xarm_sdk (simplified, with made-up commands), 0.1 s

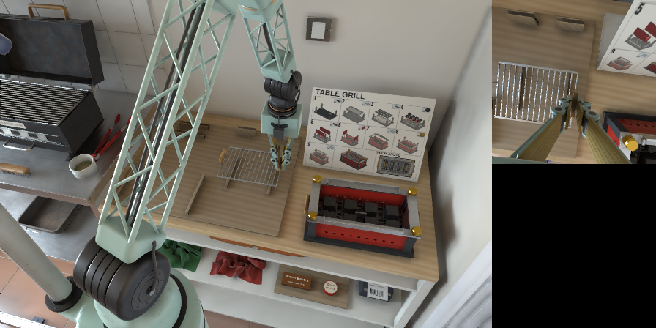R 678 -101 107, 0 0 -100, 16 -99 0, 10. Base. Camera -176 -402 1054, 61 32 -72, 41 -91 -5
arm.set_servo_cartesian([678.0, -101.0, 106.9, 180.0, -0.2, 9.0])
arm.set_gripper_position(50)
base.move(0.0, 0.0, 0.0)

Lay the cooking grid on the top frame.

arm.set_servo_cartesian([675.1, -117.7, 138.9, 180.5, -0.1, 8.9])
arm.set_gripper_position(0)
